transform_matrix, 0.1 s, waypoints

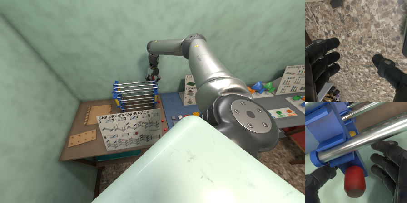R 636 -519 1025, 12 -7 -99, 79 62 5, 44, tips 0 -31 145, 23 30 147, 0 30 146, -23 30 147. L -193 315 524, -32 25 -91, 50 -77 -39, 50, tips 0 34 145, 23 -33 147, 0 -33 147, -23 -33 147. Base. Head -41 52. Camera 110 -51 1616, 46 -41 -79, -66 -75 0
right matrix: -0.606 0.787 0.116 0.636 0.785 0.615 -0.069 -0.519 -0.126 0.049 -0.991 1.025; gripper: 0.044; thumb: 0.000 -0.031 0.145; index: 0.023 0.030 0.147; middle: 0.000 0.030 0.146; ring: -0.023 0.030 0.147
left matrix: 0.803 0.500 -0.324 -0.193 0.583 -0.772 0.254 0.315 -0.123 -0.393 -0.911 0.524; gripper: 0.050; thumb: 0.000 0.034 0.145; index: 0.023 -0.033 0.147; middle: 0.000 -0.033 0.147; ring: -0.023 -0.033 0.147
base: 0.000 0.000 0.000
head: -0.722 0.901

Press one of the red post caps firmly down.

right matrix: -0.585 0.801 0.125 0.636 0.796 0.597 -0.100 -0.519 -0.155 0.041 -0.987 1.003; gripper: 0.045; thumb: 0.000 -0.032 0.145
left matrix: 0.803 0.499 -0.324 -0.192 0.581 -0.776 0.246 0.316 -0.129 -0.386 -0.913 0.524; thumb: 0.000 0.035 0.145
head: -0.706 0.894
